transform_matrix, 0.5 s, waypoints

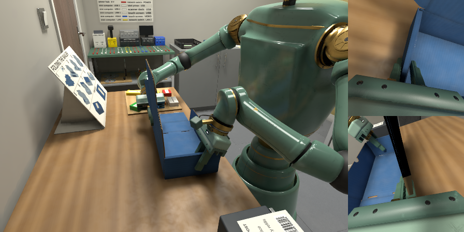R 535 -79 860, 10 87 -48, 99 -13 -2, 3. L 467 169 839, 39 -6 -92, -10 -99 3, 22. Base. Camera 703 612 1258, -30 -83 -47, -94 34 1
right matrix: 0.081 0.991 0.103 0.535 0.476 -0.129 0.870 -0.079 0.876 -0.022 -0.482 0.860; gripper: 0.003
left matrix: 0.914 -0.097 0.394 0.467 -0.078 -0.995 -0.062 0.169 0.398 0.026 -0.917 0.839; gripper: 0.022
base: 0.000 0.000 0.000

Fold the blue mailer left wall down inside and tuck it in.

right matrix: 0.086 0.993 0.086 0.532 0.490 -0.117 0.864 -0.075 0.867 -0.032 -0.496 0.855; gripper: 0.000
left matrix: 0.894 -0.090 0.440 0.468 -0.078 -0.996 -0.045 0.165 0.442 0.005 -0.897 0.817; gripper: 0.011
